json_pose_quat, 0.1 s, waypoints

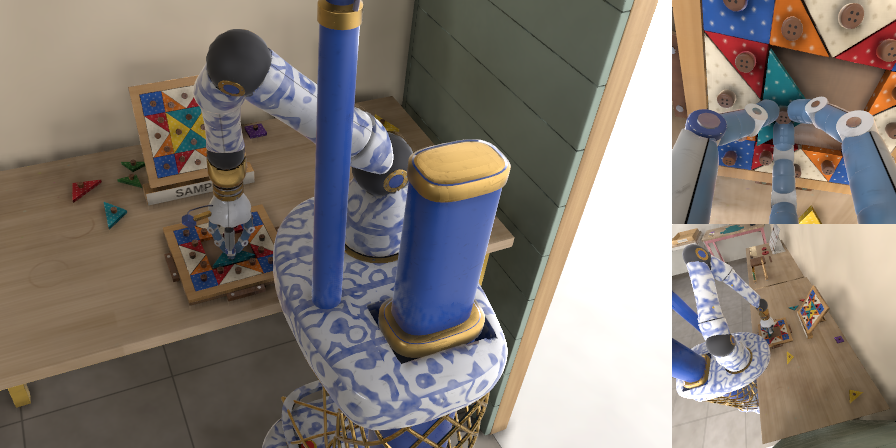R 246 238 41, -3 2 -100, 95 -32 -3, 8, tips 0 -13 146, 11 6 146, -9 5 146. Base. Camera -840 502 1107, 68 -31 -67, -39 -92 4
{"arm": {"position": [0.246, 0.238, 0.041], "rotation": [0.015, -0.812, -0.584, 0.006], "gripper": 0.008, "thumb": [0.000, -0.013, 0.146], "index": [0.011, 0.006, 0.146], "middle": [-0.009, 0.005, 0.146]}, "base": [0.000, 0.000, 0.000]}

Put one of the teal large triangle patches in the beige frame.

{"arm": {"position": [0.245, 0.238, 0.034], "rotation": [0.015, -0.812, -0.583, 0.005], "gripper": 0.000, "thumb": [0.000, -0.004, 0.141], "index": [-0.002, -0.001, 0.138], "middle": [0.003, -0.002, 0.139]}}
